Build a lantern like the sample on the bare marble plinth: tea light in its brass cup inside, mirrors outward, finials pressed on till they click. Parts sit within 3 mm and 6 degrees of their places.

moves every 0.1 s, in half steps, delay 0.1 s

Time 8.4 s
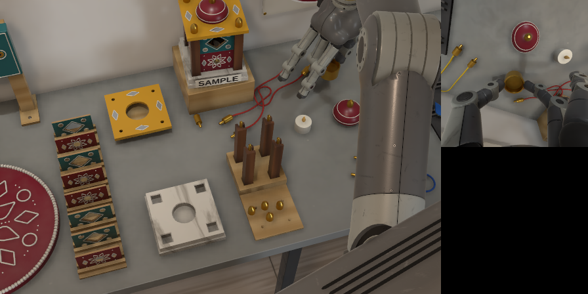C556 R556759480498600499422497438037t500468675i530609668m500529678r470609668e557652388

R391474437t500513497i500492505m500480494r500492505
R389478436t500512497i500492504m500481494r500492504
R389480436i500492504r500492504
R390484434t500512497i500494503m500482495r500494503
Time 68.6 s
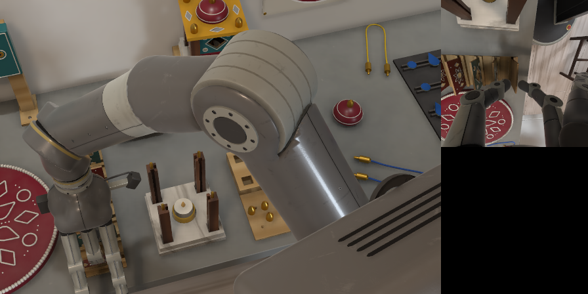C556 R446758371504599488528488405014t500480676i530621661m500517678r470625657e509624346

R501512494
R502512497i500503497
R500512500
R499510502i500503497
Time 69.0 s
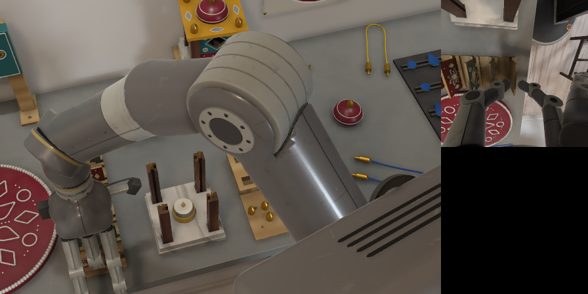C556 R446761370504599488528488405014t500480676i530619662m500517678r470625657e508625346

R501508503i500503497
R500506504i500503497
R500508504i500503497
R500508504
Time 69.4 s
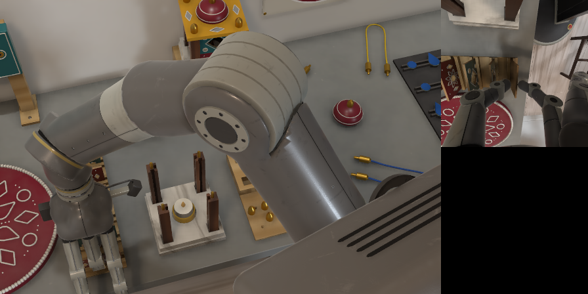C556 R446762371504599488528488405014t500480676i530617664m500517678r470625657e507626347

R499508502i500505496
R499508502i500506495
R500508500t500504500i500509492m500496500
R500506500t500505500
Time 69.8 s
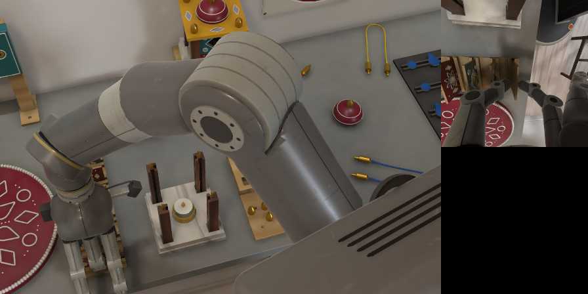C556 R446764372504599488528488405014t500480676i530619662m500517678r470625657e506627348

R500504500t500505500m500495500
R500502500t500505500m500495500
Rt500505500m500495500
Rt500505500m500495500
